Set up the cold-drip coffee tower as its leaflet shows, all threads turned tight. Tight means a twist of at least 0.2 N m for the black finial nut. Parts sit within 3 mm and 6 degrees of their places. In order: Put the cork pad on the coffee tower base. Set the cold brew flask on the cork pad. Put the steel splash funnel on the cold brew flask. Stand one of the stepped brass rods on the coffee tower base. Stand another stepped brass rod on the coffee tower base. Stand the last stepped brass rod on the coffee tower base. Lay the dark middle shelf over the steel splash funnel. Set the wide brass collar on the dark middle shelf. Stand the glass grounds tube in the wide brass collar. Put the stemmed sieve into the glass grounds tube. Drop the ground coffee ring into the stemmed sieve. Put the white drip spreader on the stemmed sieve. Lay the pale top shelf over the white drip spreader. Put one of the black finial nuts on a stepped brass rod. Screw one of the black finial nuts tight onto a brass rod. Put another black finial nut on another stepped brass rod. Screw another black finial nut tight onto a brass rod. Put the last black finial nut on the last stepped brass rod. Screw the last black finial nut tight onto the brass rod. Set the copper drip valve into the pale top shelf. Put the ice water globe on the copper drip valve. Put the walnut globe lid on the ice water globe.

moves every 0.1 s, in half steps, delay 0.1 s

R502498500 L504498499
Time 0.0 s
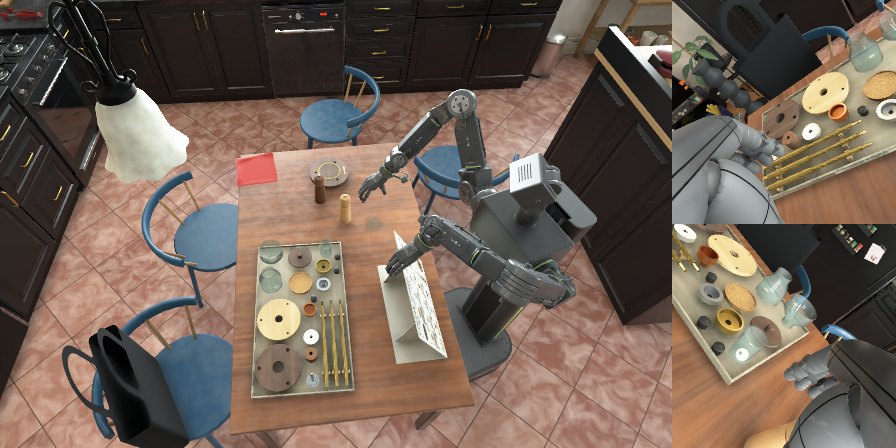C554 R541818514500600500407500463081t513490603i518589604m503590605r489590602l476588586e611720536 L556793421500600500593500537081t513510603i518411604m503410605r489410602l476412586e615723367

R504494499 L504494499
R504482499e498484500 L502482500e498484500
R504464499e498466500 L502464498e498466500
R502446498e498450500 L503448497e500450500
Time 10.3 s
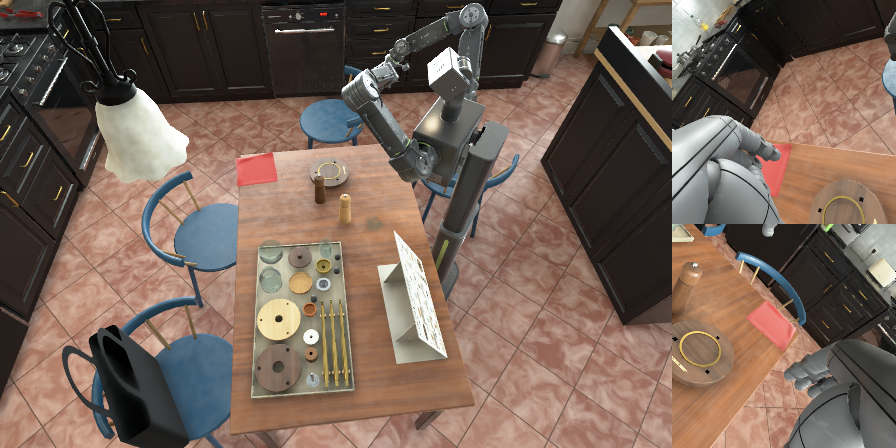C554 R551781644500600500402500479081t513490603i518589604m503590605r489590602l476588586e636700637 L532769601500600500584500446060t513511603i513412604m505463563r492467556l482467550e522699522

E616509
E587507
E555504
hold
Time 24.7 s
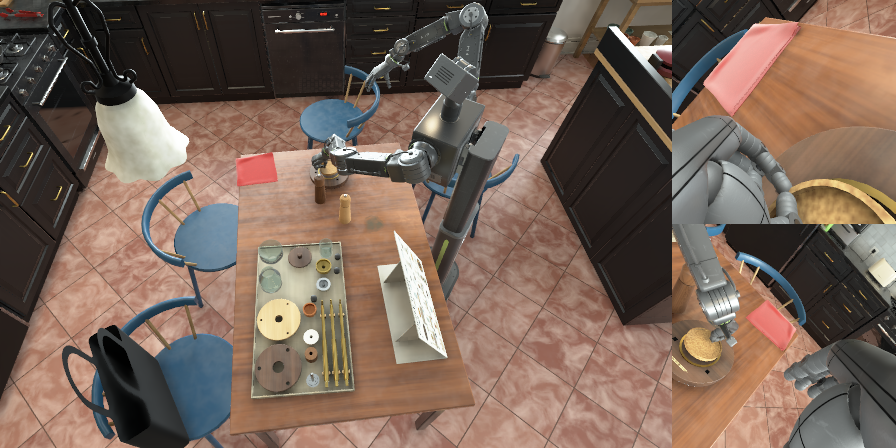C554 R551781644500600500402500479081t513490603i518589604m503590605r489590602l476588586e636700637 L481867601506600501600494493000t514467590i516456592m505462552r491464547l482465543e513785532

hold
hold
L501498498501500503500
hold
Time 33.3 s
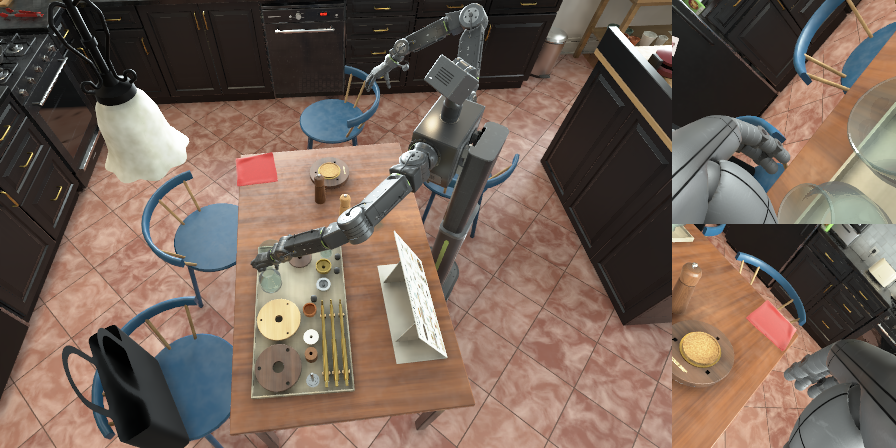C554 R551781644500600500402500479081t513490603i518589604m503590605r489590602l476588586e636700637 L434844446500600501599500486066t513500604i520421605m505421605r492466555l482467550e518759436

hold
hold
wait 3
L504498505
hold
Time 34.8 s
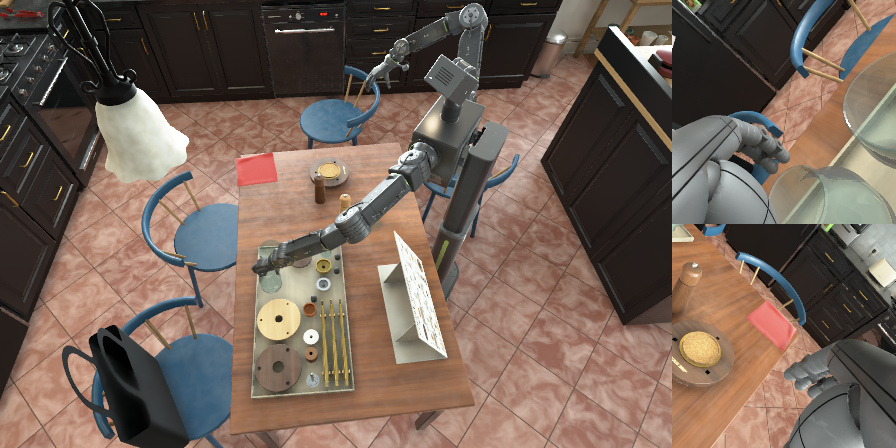C554 R550781644500600500402500479081t513490603i518589604m503590605r489590602l476588586e636700637 L434851445500600500599500486066t513500604i520421605m505421605r492466555l482467550e516762438

hold
hold
L502498501
Lt500496500i500504500m500503500
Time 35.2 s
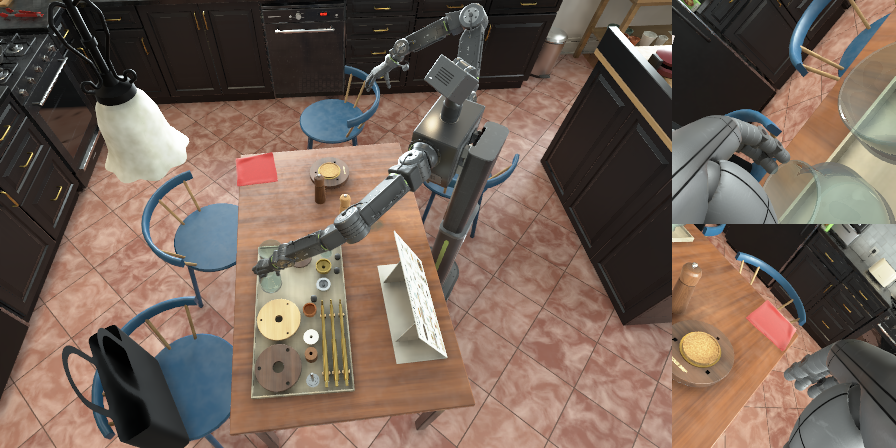C554 R551781644500600500402500479081t513490603i518589604m503590605r489590602l476588586e636700637 L434852445500600499599500486066t513500604i520421605m505421605r492466555l482467550e515763439

Lt500493500i500506500m500505500
Li500506500m500505500
Lt500494500i500506500m500505500
Lt500494500i500506500m500505500
Lt500499500i500506500m500505500
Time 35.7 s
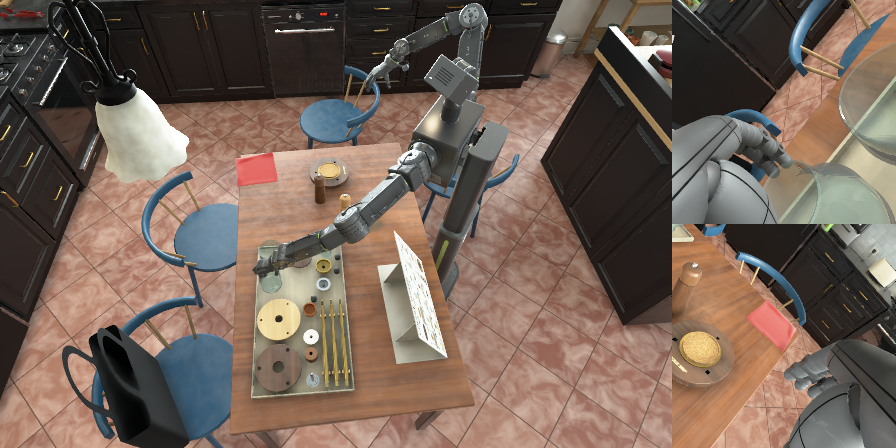C554 R551781644500600500402500479081t513490603i518589604m503590605r489590602l476588586e636700637 L434852445500600499599500486054t513494604i520428605m505426605r492466555l482467550e515763439

Li500502500m500505500
Li500501500m500505500
Lm500502500
Lt500488500i499505500m500503500l501500499
Lt501477497i499510499m500508498r500500498l501500498
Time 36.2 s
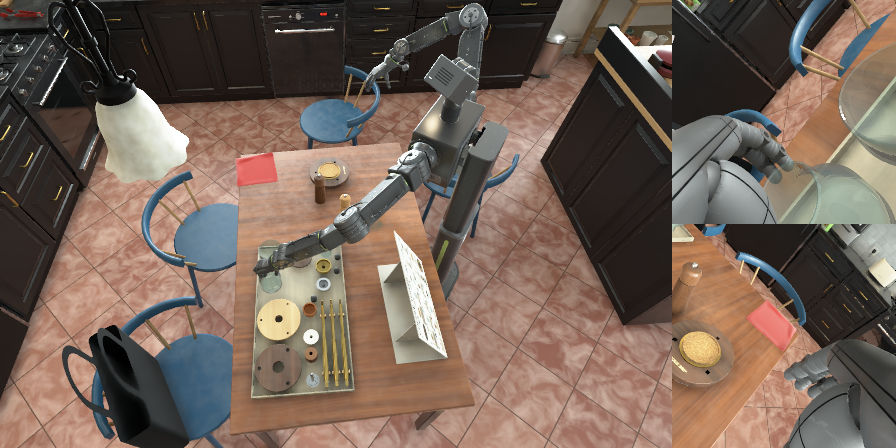C554 R550781644500600500402500479081t513490603i518589604m503590605r489590602l476588586e636700637 L434852445500600499599500486050t513494604i520431605m505432605r492466555l482467550e515763439

Lt502470495i499514499m500512497
Li499514498m500513497r500500497l501500498
Lt502471494i499516497m500514496l501500498
Li499516498r500500498
Lr500500498l500500498
hold
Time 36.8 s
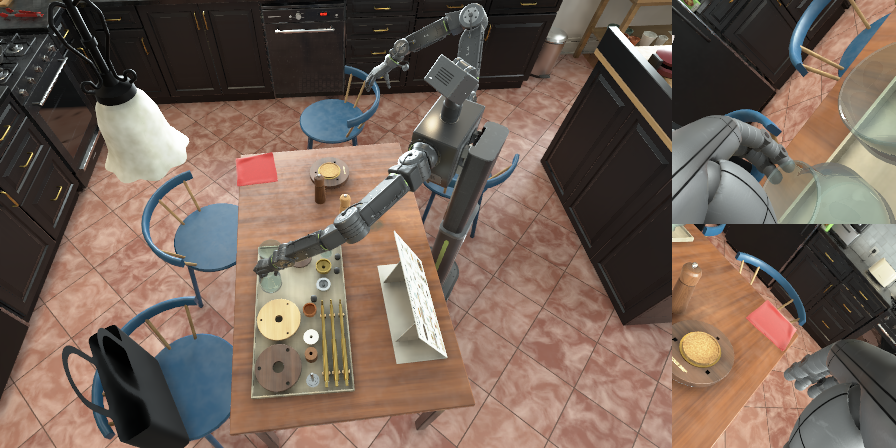C554 R550781644500600500402500479081t513490603i518589604m503590605r489590602l476588586e636700637 L434852445500600499599500486046t512491605i521432605m505433605r492467552l483467547e515763439

Lr500500498l500500498
L503494499
L502474501t503471494r500500498l500500498
L501448498500502500500
L494418494502506501500
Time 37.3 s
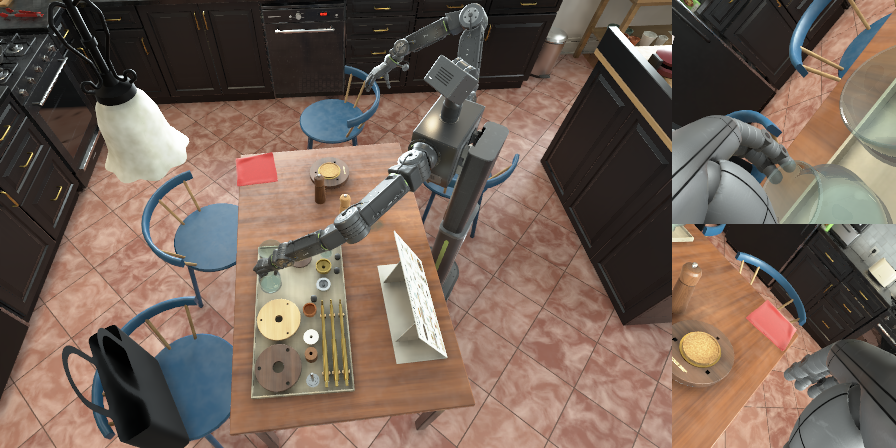C554 R550781644500600500402500479081t513490603i518589604m503590605r489590602l476588586e636700637 L434850445500600499599500485046t512491605i521432606m505433605r492467549l482467544e516762439

L490396494503512502500
L495382508503520502500i498515497m499513497r500499499l500499499
L506380532506524502500
L525394565506524502500
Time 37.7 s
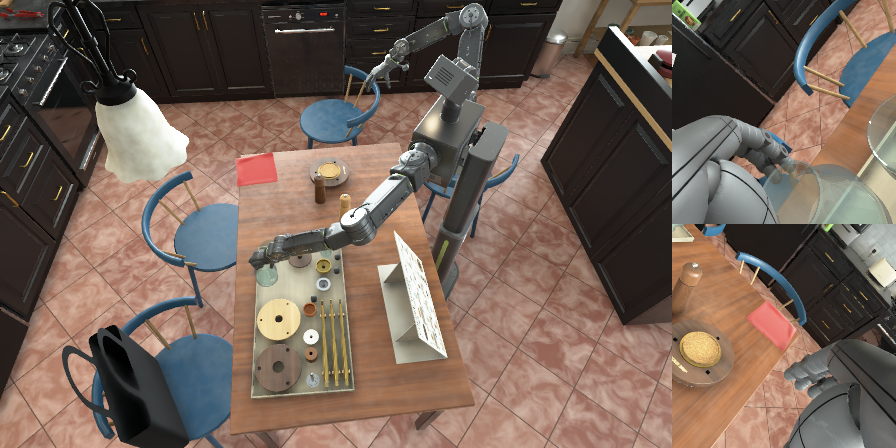C554 R551781644500600500402500479081t513490603i518589604m503590605r489590602l476588586e636700637 L432833445499600501597501478046t512491605i521432605m505433605r492466548l482467544e520757434

L539412591506522502500
L550428608503520502500t503471494r499499499l500499500e538492474
Re500506500 L555438615504520500500e531498482
L557442619504518500500
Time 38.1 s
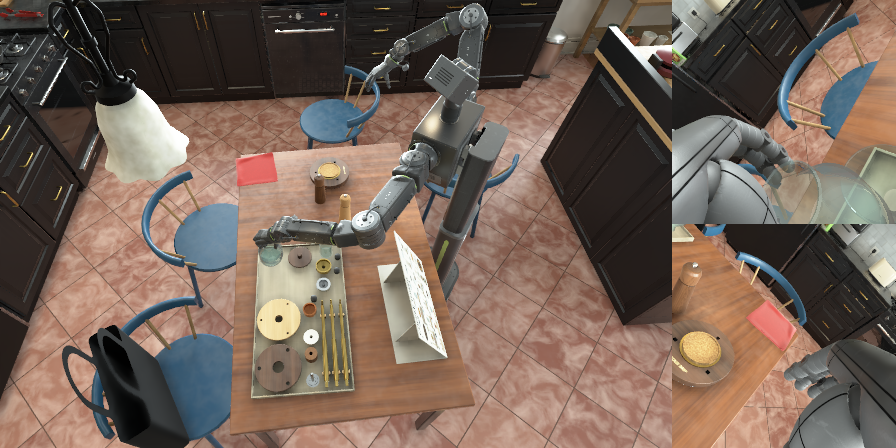C554 R551781644500600500402500479081t513490603i518589604m503590605r489590602l476588586e636700637 L438819460498600503594503465046t513491605i520432605m505433605r492465547l482466543e528753428

L557442619504518500500
L558442617504518500500r500499500
L558442617504520500500
L558444617504518500500
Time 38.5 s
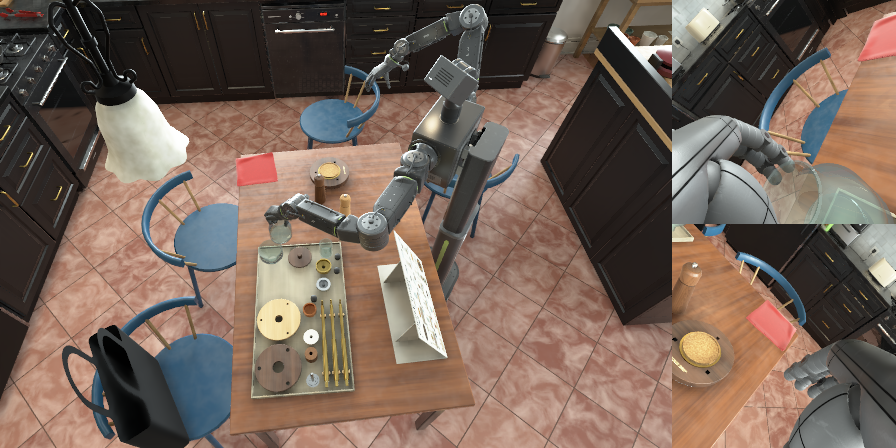C554 R550781644500600500402500479081t513490603i518589604m503590605r489590602l476588586e636701637 L448809480498600505590504456046t513491605i520432605m505433605r491465547l482465543e531753426

L557444619504516500500
L556446621503514499500
L555450622501512498500
L554454624501512498500
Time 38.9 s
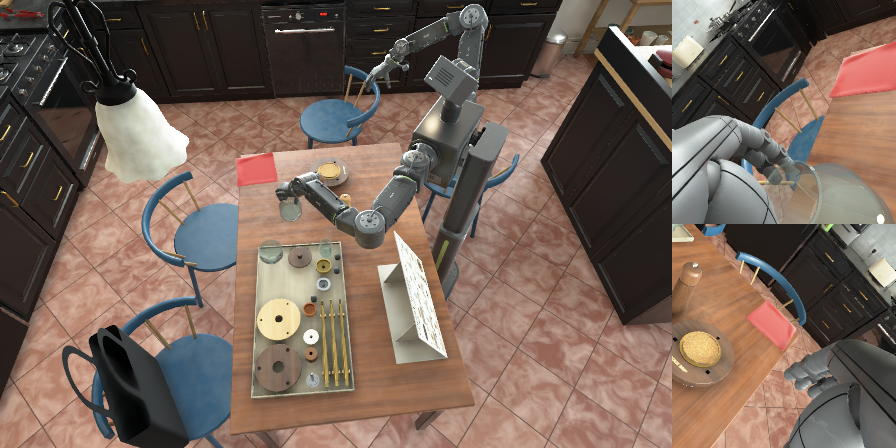C554 R551781644500600500402500479081t513490603i518589604m503590605r489590602l476588586e636701637 L457799500498600507585505448046t513491605i520432605m505433605r491464547l482465543e528752427

L553460626501512498500e441494545
Re496496502 L549466628503512499500e434486555
L546472629503512499500
L544478629500510500500
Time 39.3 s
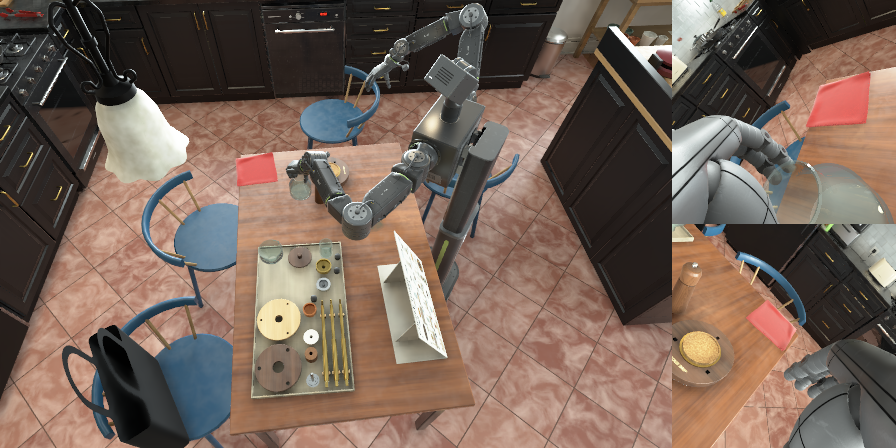C554 R551781644500600500402500479081t513490603i518589604m503590605r489590602l476588586e636700638 L466793522499600507581505442046t513491605i520432605m505433605r491464547l482465543e519752435

L541484630500510500500
L537492632500510500500
L534498633502510501500
L533500635502510501500e439488615
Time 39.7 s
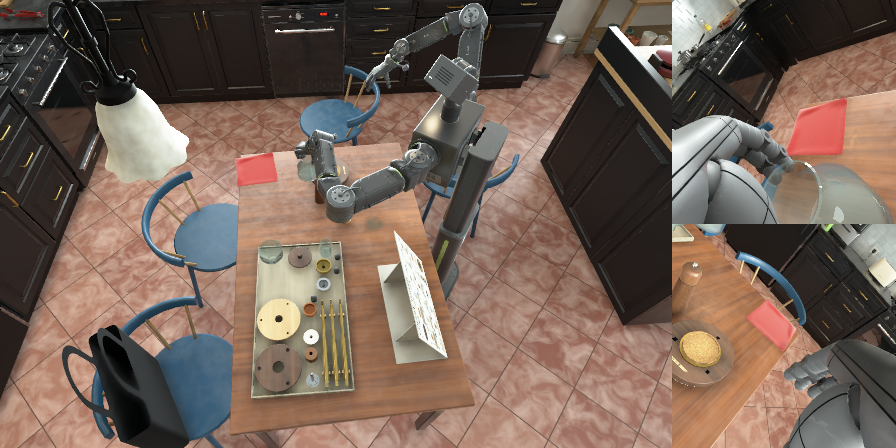C554 R551781644500600500402500479081t513490603i518589604m503590605r489590602l476588586e636700637 L473791545500600507578504437046t513491605i520432605m505433605r491464547l482465543e506749450

L533502635500508500500
L530502635500506500500
L531506634498506499500
L531512634497504501500
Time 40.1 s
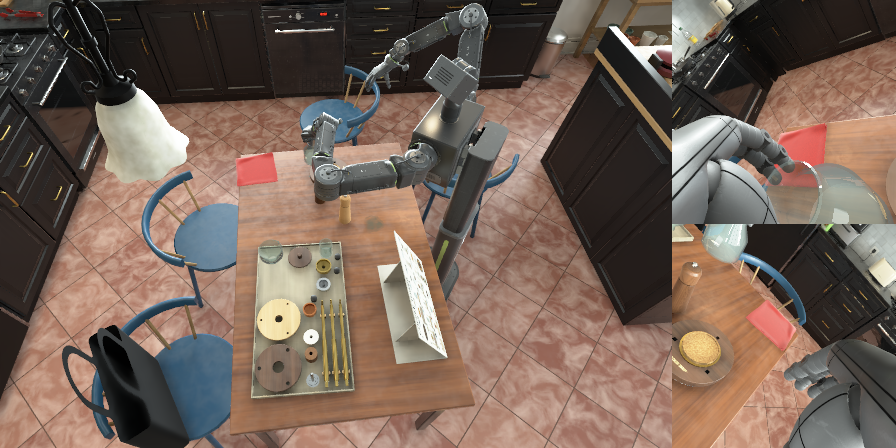C554 R551781644500600500402500479081t513490603i518589604m503590605r489590602l476588586e636700637 L478792569501600506575504434046t513491605i520432605m505433605r491464547l482465543e496748471

L532520629497504501500
L534546614e495518624
L537574595497504501500e501528607
L536602563
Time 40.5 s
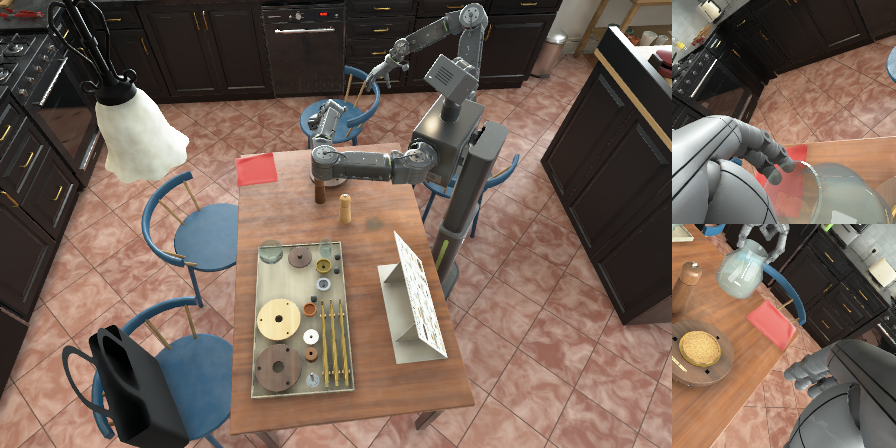C554 R551781644500600500402500479081t513490603i518589604m503590605r489590602l476588586e636700637 L484797590501600504573502432046t513491605i520432605m505433605r491464547l482465543e493749494

L533620538497502501500
L530628519497502501500
L529628514497502501500t501471494i498515498e513566539
L527616510
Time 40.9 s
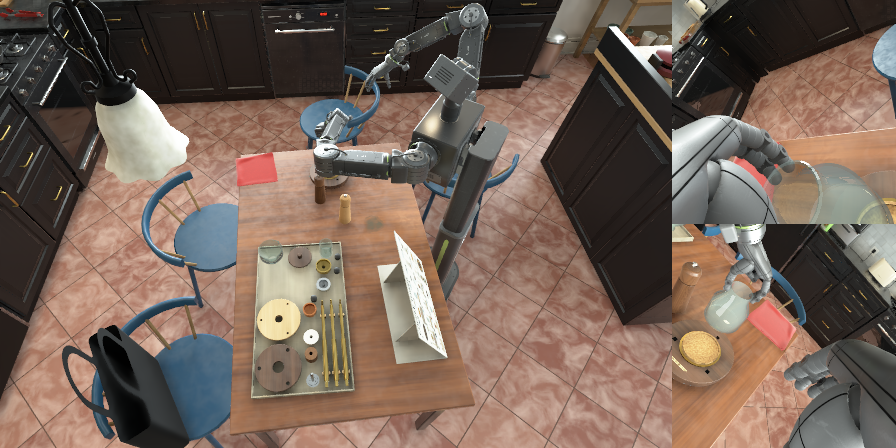C554 R551781644500600500402500479081t513490603i518589604m503590605r489590602l476588586e636700637 L490818598501600501572500431046t513491605i520432605m505433605r491464547l482465543e495758506

L522600507499500502500
L515580502499500502500
L507560500
L504534498
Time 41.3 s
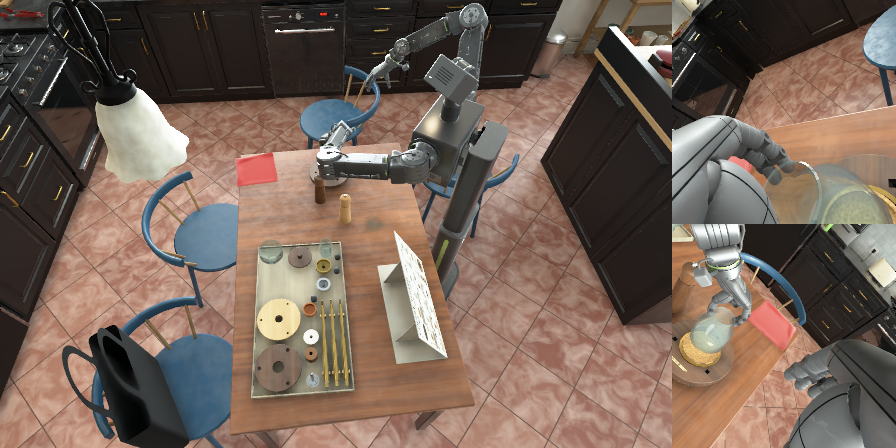C554 R551781644500600500402500479081t513490603i518589604m503590605r489590602l476588586e636700637 L494835600500600500572500431046t512491605i520432605m504433605r491464547l482465543e497768511

L502516497
hold
hold
hold
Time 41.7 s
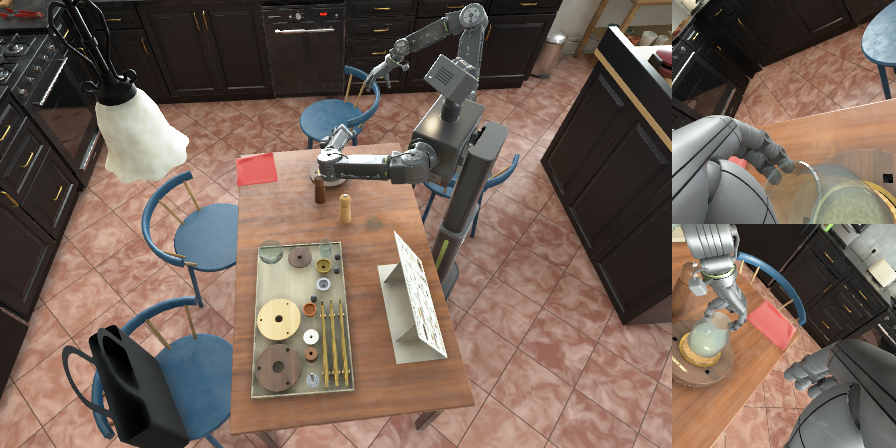C554 R551781644500600500402500479081t513490603i518589604m503590605r489590602l476588586e636700637 L494838600500600500572500431046t512491605i520432605m504433605r491464547l482465543e498771512

hold
hold
L499498494
L500498493
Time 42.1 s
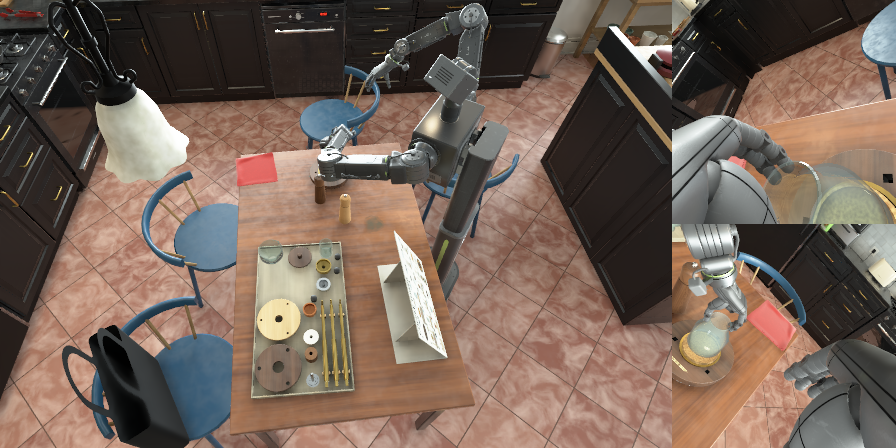C554 R551781644500600500402500479081t513490603i518589604m503590605r489590602l476588586e636700637 L494838600500600500572500431046t512491605i520432605m504433605r491464547l482465543e498771512

hold
hold
hold
L499504497
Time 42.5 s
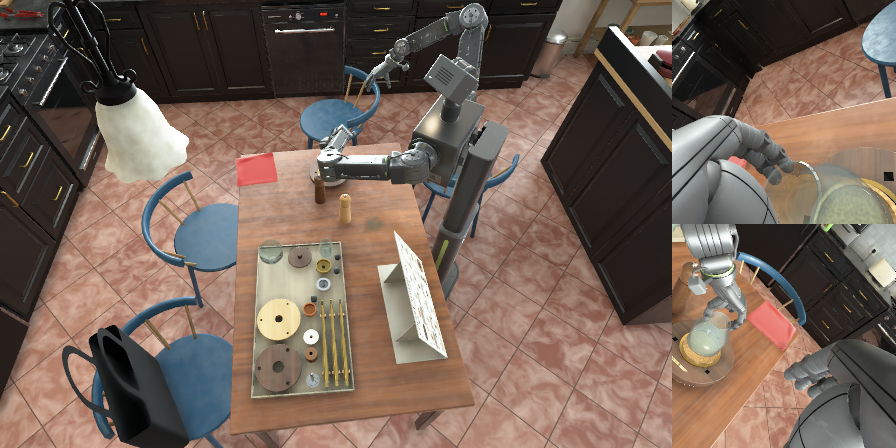C554 R551781644500600500402500479081t513490603i518589604m503590605r489590602l476588586e636700637 L494838599500600500572500431046t512491605i520432605m504433605r491464547l482465543e498771511

L499512497
L499518497
L499518497
L499516497
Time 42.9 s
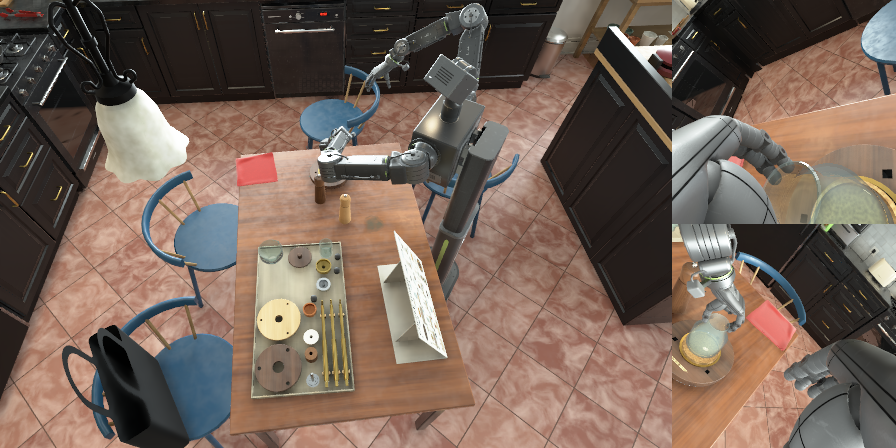C554 R551781644500600500402500479081t513490603i518589604m503590605r489590602l476588586e636700637 L493841599500600500572500431046t512491605i520432605m504433605r491464547l482465543e498772511

L499514497
L500514500
L502512501
L503508499
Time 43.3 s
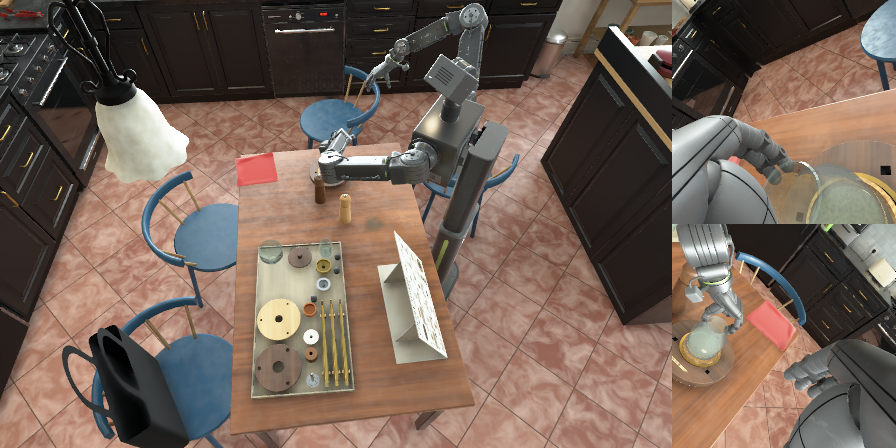C554 R551781644500600500402500479081t513490603i518589604m503590605r489590602l476588586e636700637 L493844599500600500572500431046t512491605i520432605m504433605r491464547l482465543e499774512

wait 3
Lt501485498i499508499m501507499
Lt500499500i500500501m500501500
Lt500501500i500499500m500499500
Lt500501500i500498500m500498500
Lt500502500i500498500m500498500
Lt500502500i500498500m500498500
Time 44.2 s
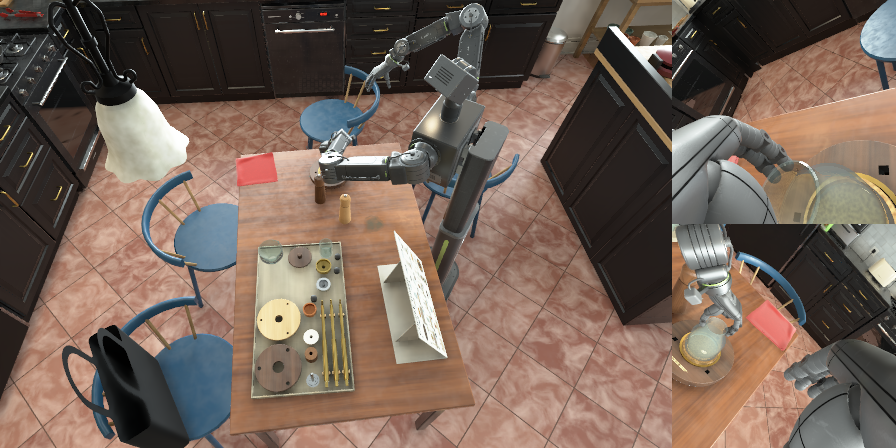C554 R551781644500600500402500479081t513490603i518589604m503590605r489590602l476588586e636700637 L493844600500600500572500431051t512493604i520430606m504431605r491464547l482465543e499775512

Lt500507500i500493500m500493500r500500501l500500501
Lt501505500i500495500r500502505l501502504
Lt501503500l500501503
Lr500501503
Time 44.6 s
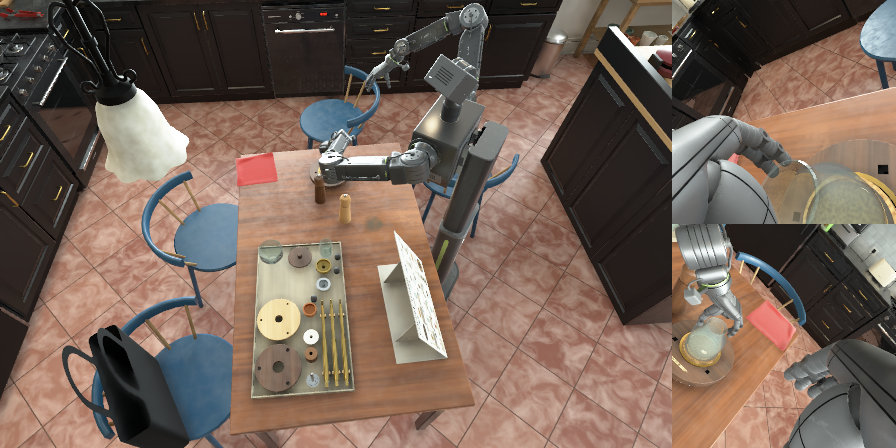C554 R551781644500600500402500479081t513490603i518589604m503590605r489590602l476588586e636700637 L493845600500600500572500431062t512499605i520424606m505424605r491466550l482466545e499775512

Lm501500500r500500502l500500501
Lt500499500r500500502l500500501
Lr500501502
Lr500500502l500500501
Lr500500502l501500501
hold
L499486497t500505500i500495500m500495500l500500501e497486501
L499464497l500500501e492474497
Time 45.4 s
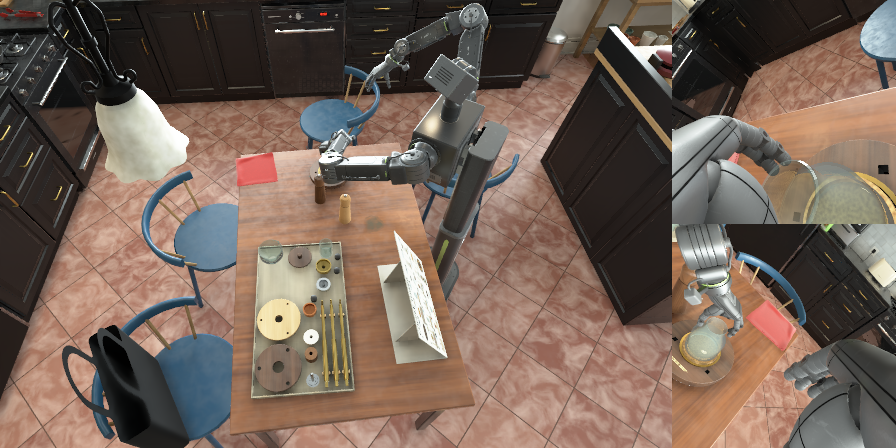C554 R551781644500600500402500479081t513490603i518589604m503590605r489590602l476588586e636700637 L493845600500600500572500431062t513498605i520424606m506423605r492467555l482467548e499775512

L499436497504496498500l500500501e488464490
L502414497508488495500e486462484
L499398487513480491500e484456473
L495392471517470487500l500500501
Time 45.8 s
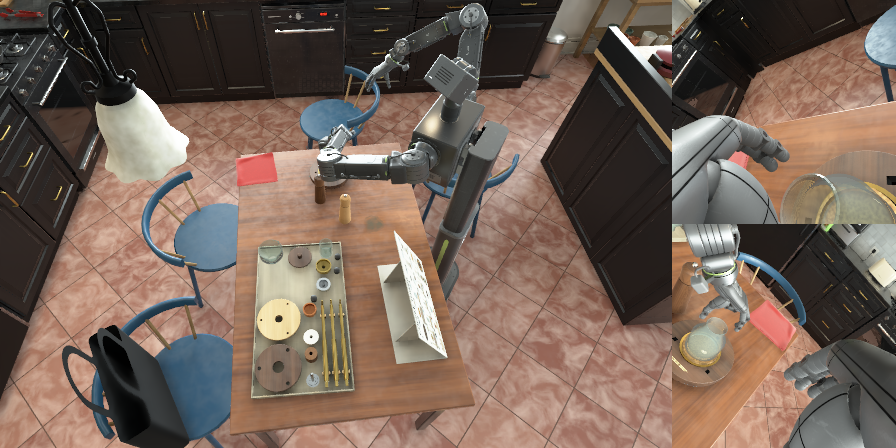C554 R551781644500600500402500479081t513490603i518589604m503590605r489590602l476588586e636700637 L493836600501600502574501433072t513503604i520419606m506419605r492466555l482467549e497769511

L488404448520464484500
L482426420521462485500
L476460395520462487500l501501500
L472490376521462490500e503504372
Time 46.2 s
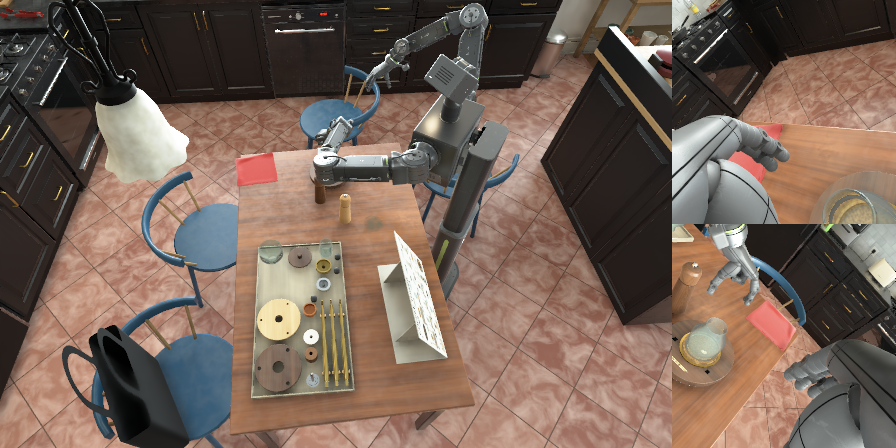C554 R551781644500600500402500479081t513490603i518589604m503590605r489590602l476588586e636700637 L491819593507599514586501448072t513503604i520419606m506419605r492466555l482467550e494764500

L471514366520464491500e515510365
L469526362519466493500e526510362
L471532363516466494500e535510370
L471532363510466495500e541504379
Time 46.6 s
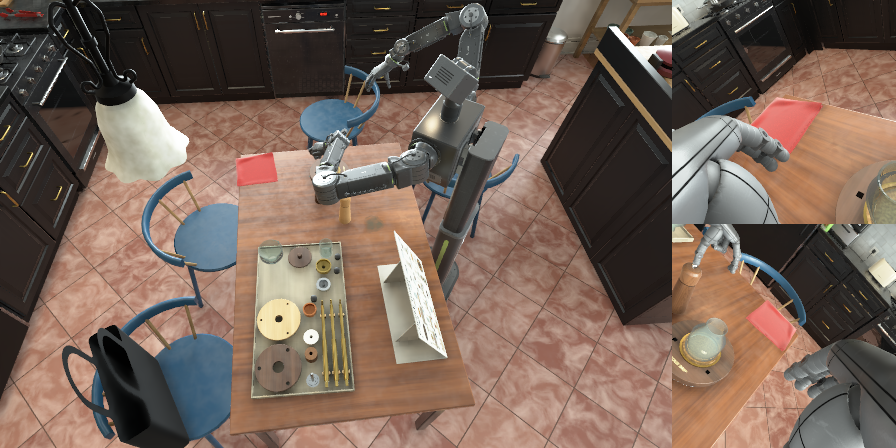C554 R551781644500600500402500479081t513490603i518589604m503590605r489590602l476588586e636700637 L486819572508596528595501468072t513503604i520419606m506419605r492467555l482468550e496765477

L474532365508468495500e546498390
L477532365504468498500e550492399
L481532365500468500500
L485530363500466500500
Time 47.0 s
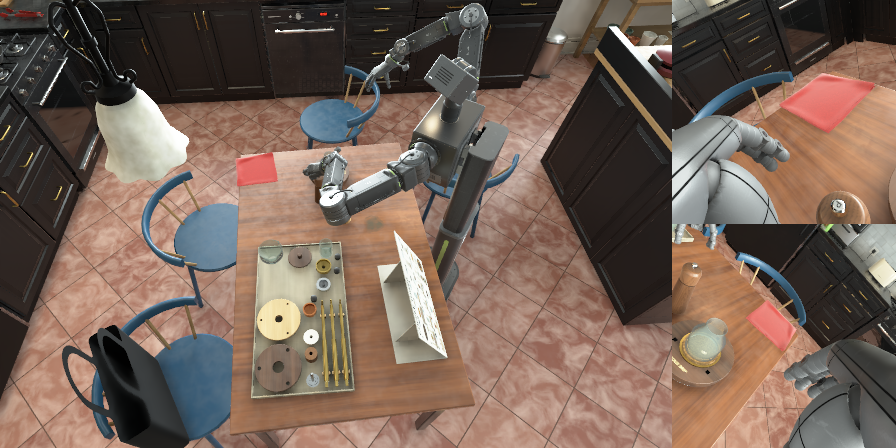C554 R551781644500600500402500479081t513490603i518589604m503590605r489590602l476588586e636700638 L480825548505594535599500487072t513503604i520419606m506419605r492467555l482468550e503765456

L491530364500466500500
L496530365500466500500
L500530365497466501500
L505530366497468501500
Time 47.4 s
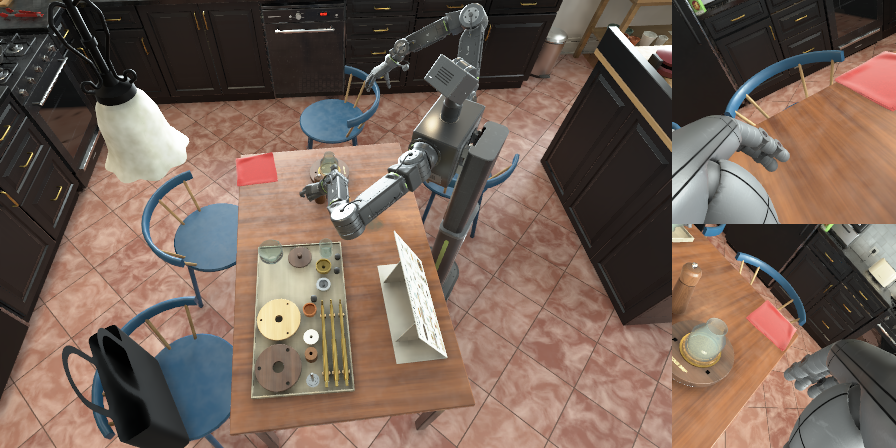C554 R551781644500600500402500479081t513490603i518589604m503590605r489590602l476588586e636700638 L477830525497593536600500508072t513503604i520419606m506419605r492467555l482468550e513762441

L510530364498468499500
L515530365498468499500
L521530366497466498500
L524530368490466496500
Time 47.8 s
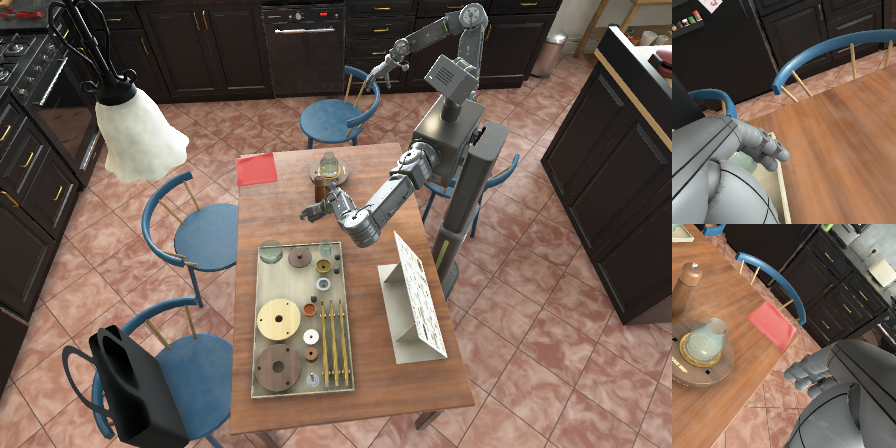C554 R551781644500600500402500479081t513490603i518589604m503590605r489590602l476588586e636700638 L478836501491594534596500527072t513503604i520419606m506419605r492467555l482468550e524756430

L526530370485466493500
L529528369482468491500e542478475
L529528369482468491500
L530528370483468489500
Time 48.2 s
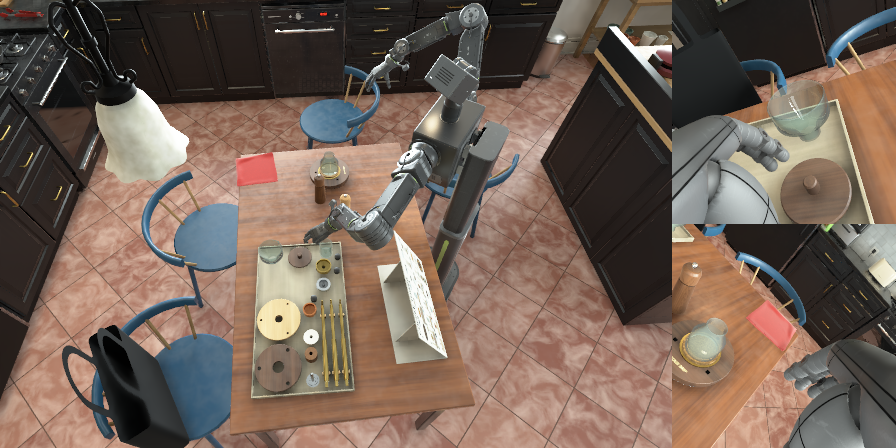C554 R551781644500600500402500479081t513490603i518589604m503590605r489590602l476588586e636700638 L481841477488596525589499546072t513503604i520419606m506419605r492467555l482468550e532750425

L529534372481466488500
L527542375481464485500
L524556392482464484500
L517574416482466484500
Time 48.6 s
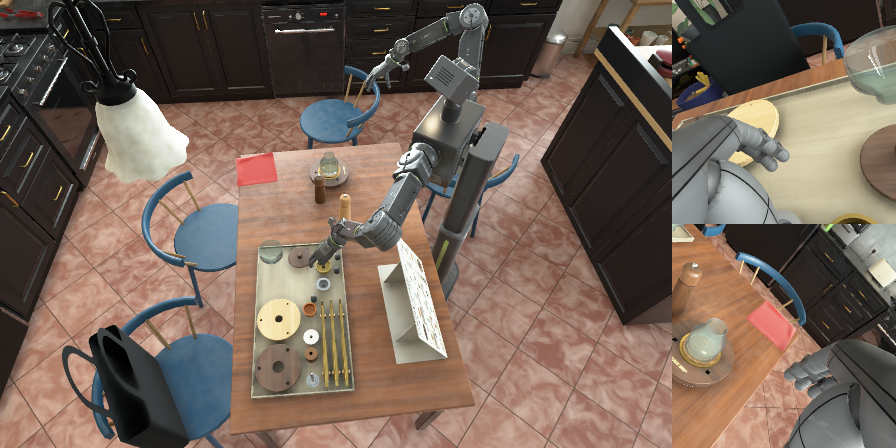C554 R551780644500600500402500479081t513490603i518589604m503590605r489590602l476588586e636701637 L486847454490599513578500563072t513503604i520419606m506419605r492467555l482468550e537748423

L511580445485470486500
L507576471486476489500
L505554489491484492500
L504530498
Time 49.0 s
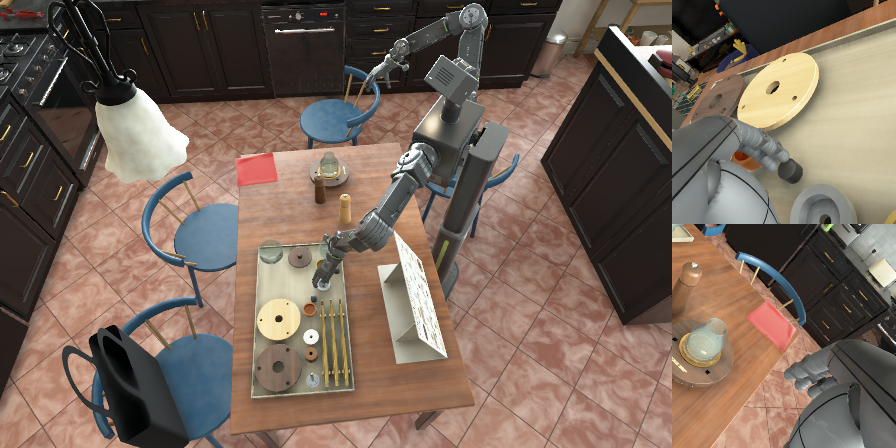C554 R550781644500600500402500479081t513490603i518589604m503590605r489590602l476588586e636701638 L488860442498600503565499576072t513503604i520419606m506419605r492467555l482468550e530754426

hold
hold
hold
hold
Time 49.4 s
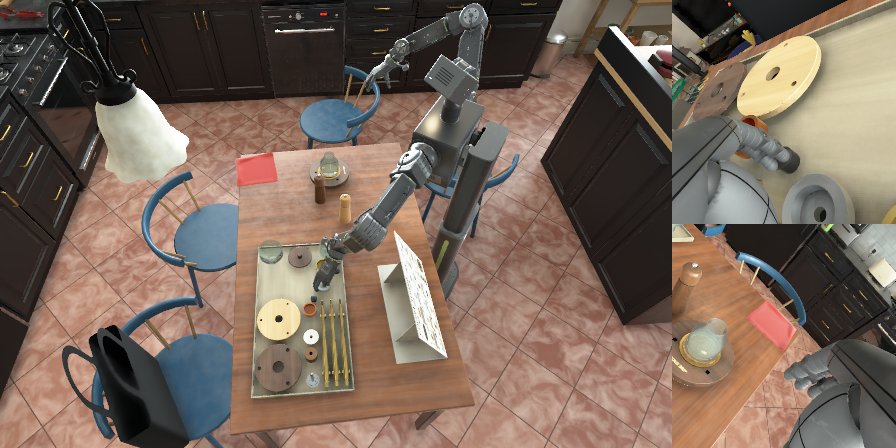C554 R551781644500600500402500479081t513490603i518589604m503590605r489590602l476588586e636701637 L488864442499600500562500578072t513503604i520419606m506419605r492467555l482468550e527757428

hold
hold
L502498504
hold
hold
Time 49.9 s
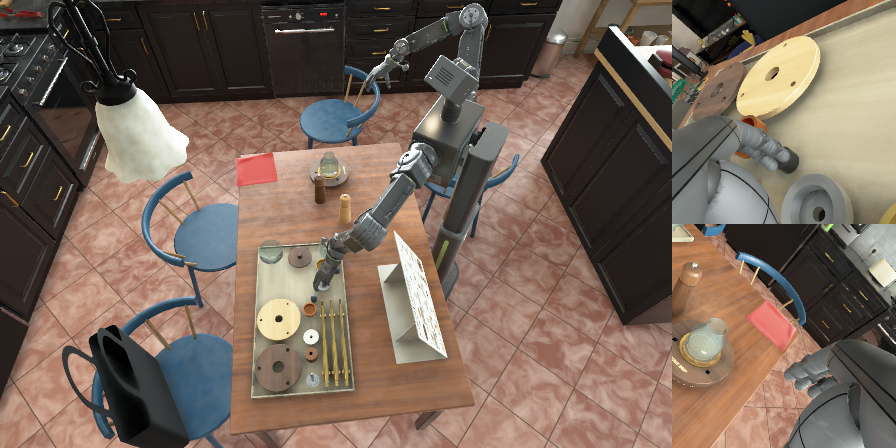C554 R551781644500600500402500479081t513490603i518589604m503590605r489590602l476588586e636701637 L488864442500600500562500578072t513503604i520419606m506419605r492467555l482468550e527757428

L502500501
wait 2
L504516498
L505532496498498499500
L504538498
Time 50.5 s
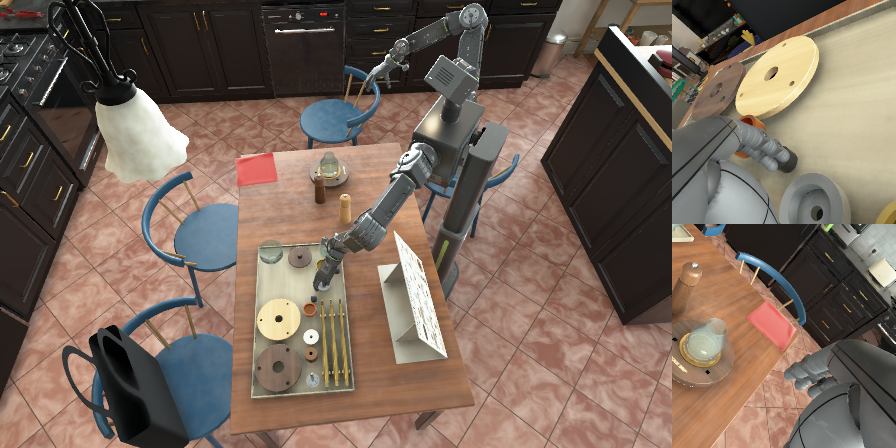C554 R551781644500600500402500479081t513490603i518589604m503590605r489590602l476588586e636701637 L488865442499600500562500578072t513503604i520419606m506419605r492467555l482468550e527757429

L503534499
L503522499
L503510499
hold
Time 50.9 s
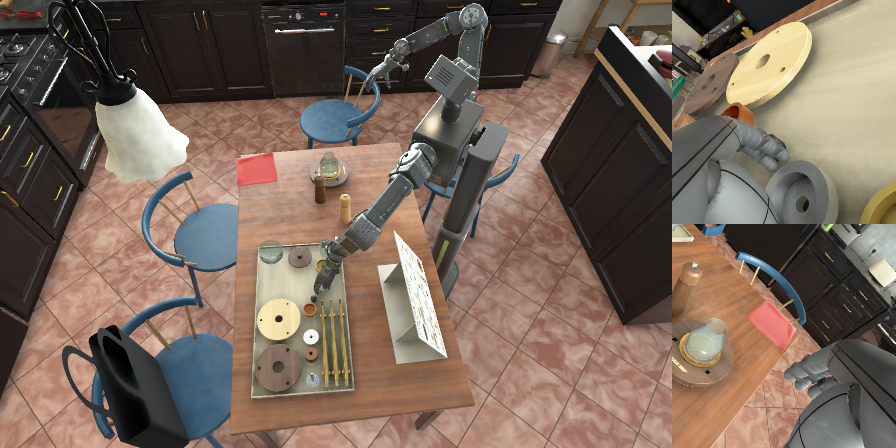C554 R550781644500600500402500479081t513490603i518589604m503590605r489590602l476588586e636701637 L488871442500600500561500579072t513503604i520419606m506419605r492467555l482468550e524762431

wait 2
Lt500497500i500501500m500503500
Lt500495500i500503500m500505500
Lt500495500
Lt500495500i500503500m500505500
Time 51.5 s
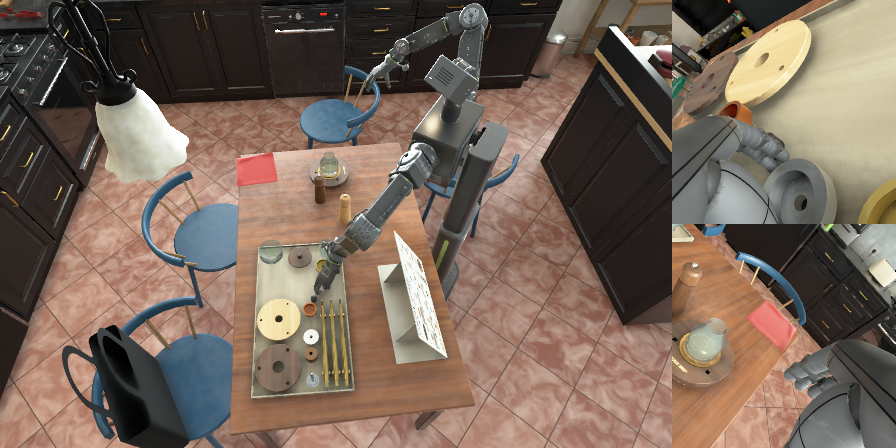C554 R551781644500600500402500479081t513490603i518589604m503590605r489590602l476588586e636701637 L489872442500600500561500579068t513501605i520420606m506421605r492467555l482468550e523762432

Lt500495500i500503500m500505500
Lt500495500m500505500
Lt500495500i500503500m500505500
Lt500501500i500503500m500501500
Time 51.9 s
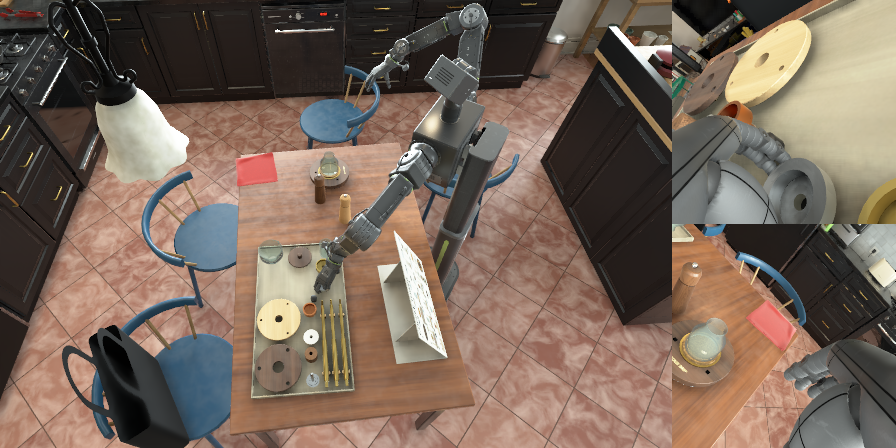C554 R551781644500600500402500479081t513490603i518589604m503590605r489590602l476588586e636701637 L489872442500600500561500579057t513495605i520424606m505427605r492467555l482468550e523762432

Lt500501500
Li500503500
Li500503500
Li500503500
Lt500496500i500499500m500502500
Lt500487500i500504500m500506499r500499498l500499499
Lt501478498i500508499m500510498r500500497l500500498
Lt501476497i499511499m500511498
Lt501476497i499512499m499513498r500500498l501500498
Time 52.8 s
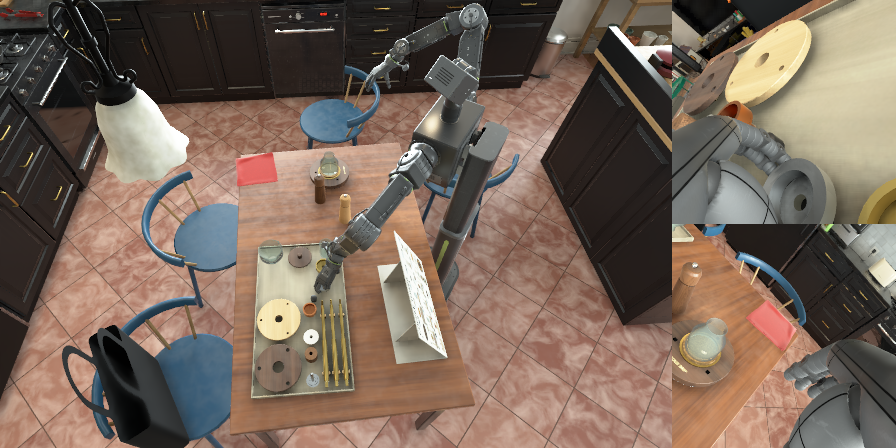C554 R551781644500600500402500479081t513490603i518589604m503590605r489590602l476588586e636701637 L489872442500600500561500579053t513494605i520428606m505428605r492466554l482467549e523762432

Li499512499r500500498l501500498
Lr500500498
Lm500513498r500500498l500500498
hold
Lr500500498l500500498
L500494500
L500474500
